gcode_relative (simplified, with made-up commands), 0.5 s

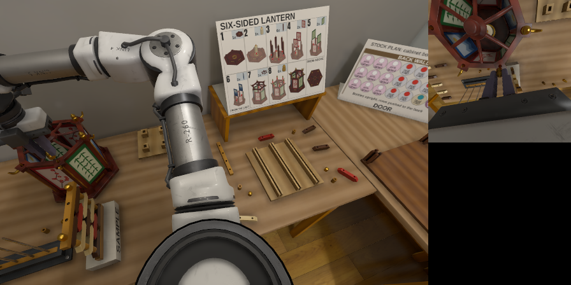R 545 438 255, -1 0 -100, 37 -93 0, 12. Base. Head 0 52. Camera 245 0 679, 62 0 -79, 0 -100 0

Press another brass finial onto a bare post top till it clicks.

G91 G1 X0.2 Y-0.5 Z-6.5 A-0.5 B-0.5 C0.0 S0.2
